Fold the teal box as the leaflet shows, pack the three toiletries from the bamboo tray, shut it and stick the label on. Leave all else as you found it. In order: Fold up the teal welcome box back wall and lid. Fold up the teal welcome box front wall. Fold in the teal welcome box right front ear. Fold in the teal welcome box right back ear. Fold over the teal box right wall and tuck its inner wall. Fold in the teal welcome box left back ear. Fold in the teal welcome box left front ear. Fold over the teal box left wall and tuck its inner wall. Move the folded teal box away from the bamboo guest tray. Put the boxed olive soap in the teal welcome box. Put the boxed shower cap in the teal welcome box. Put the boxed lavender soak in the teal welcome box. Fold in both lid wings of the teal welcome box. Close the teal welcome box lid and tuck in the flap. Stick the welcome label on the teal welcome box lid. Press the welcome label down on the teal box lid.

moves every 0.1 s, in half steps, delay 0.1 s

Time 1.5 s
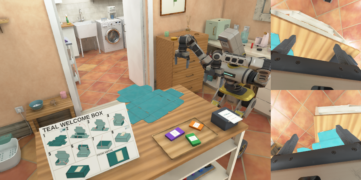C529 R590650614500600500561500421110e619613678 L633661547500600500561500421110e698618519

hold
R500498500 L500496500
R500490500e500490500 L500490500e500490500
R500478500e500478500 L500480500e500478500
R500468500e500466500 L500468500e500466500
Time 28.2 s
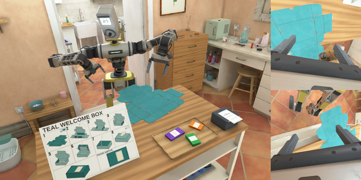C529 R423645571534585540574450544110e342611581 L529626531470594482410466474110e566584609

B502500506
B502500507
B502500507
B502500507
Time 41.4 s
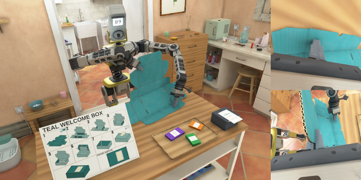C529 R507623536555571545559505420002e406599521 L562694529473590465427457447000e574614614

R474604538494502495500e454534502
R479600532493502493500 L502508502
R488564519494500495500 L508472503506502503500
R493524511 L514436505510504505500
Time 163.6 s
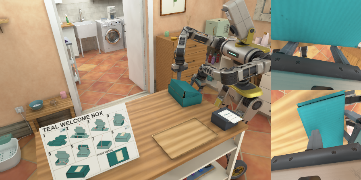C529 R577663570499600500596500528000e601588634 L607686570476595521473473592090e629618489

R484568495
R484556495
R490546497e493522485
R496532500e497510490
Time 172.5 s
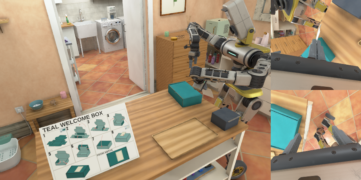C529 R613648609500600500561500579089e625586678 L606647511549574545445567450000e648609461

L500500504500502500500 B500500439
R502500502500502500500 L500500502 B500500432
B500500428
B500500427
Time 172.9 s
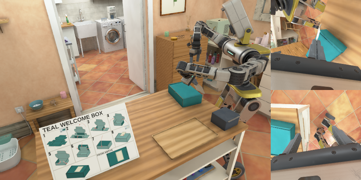C529 R620648624500600500576500566089e644586689 L595647530557574535436567462000e629609472

L500500500 B500500430
B500500436
B500500445
B500500457
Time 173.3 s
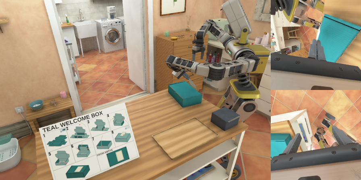C529 R633648639500600500588500547089e673586699 L588647553563574521429567477000e605609492

L500500498 B500500472
R498500498 B500500487
R496500498500498500500 L500500496500498500500
R498500498
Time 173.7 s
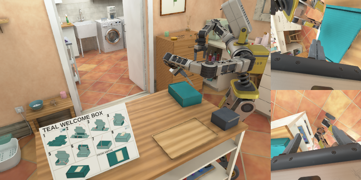C529 R636648643500600500590500543089e680586700 L587647559564574518428567480000e601609497

hold
hold
L510522499
L518542496
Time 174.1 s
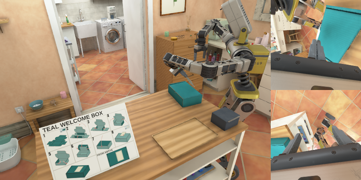C529 R636648642500600500590500543089e679586699 L588649558564574518428567480000e602609495

L514544495
L504532498
L488530497
L476532494498500502500
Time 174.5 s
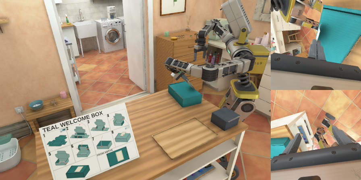C529 R636648642500600500590500543089e679586699 L589657558564574518428567480000e602613494

L469536491495500514500
L471538491493500528500
L482534494488500545500e510478479
L494526497482500561500
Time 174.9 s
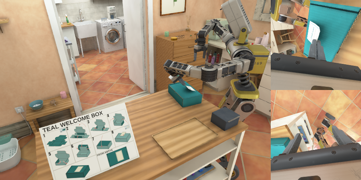C529 R636648642500600500590500543089e679586699 L583665556549586514417551476000e602612493

L502516502480500568500
L508510503480500568500
L510508503480500566500
L510506503482500561500
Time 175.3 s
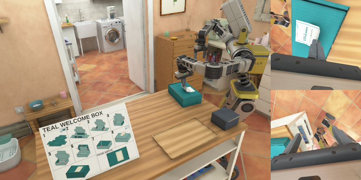C529 R636648642500600500590500543089e679586699 L584667556501600500404500472000e605606488

L506502503491500537500
L502500500497500514500
hold
hold
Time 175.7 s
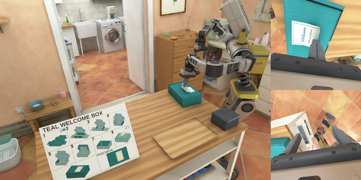C529 R636648642500600500590500543089e679586699 L585668557483598495405482473000e605605488

L498516500500500498514
L496530500
L494534499500500500500
L494528497
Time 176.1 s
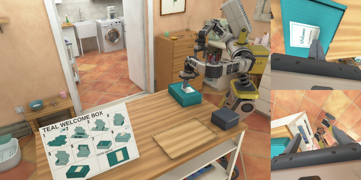C529 R636648642500600500590500543089e679586699 L584671557483598495405483473000e605607489

L494536497
L492540497
L498516500
hold
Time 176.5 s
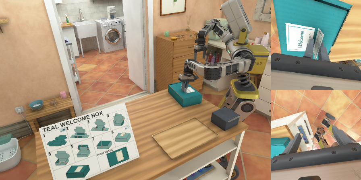C529 R636648642500600500590500543089e679586699 L584676556483598495405483473014e605609489

hold
hold
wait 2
L480502494500500500538e500494502
L467500489
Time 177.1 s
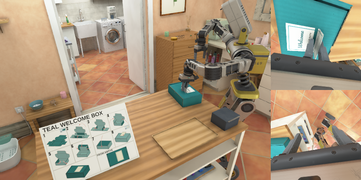C529 R636648642500600500590500543089e679586699 L584676556484599495405483473014e605609489

L473500491
L494502497
L504484500500500496500
L512462503503500488500
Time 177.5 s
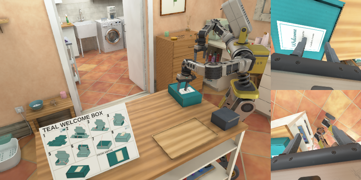C529 R636648642500600500590500543089e679586700 L580674555486599496405485473052e605608489

L524444506506500480500
L531440509506500476500
L522460506506500482500
L508484503
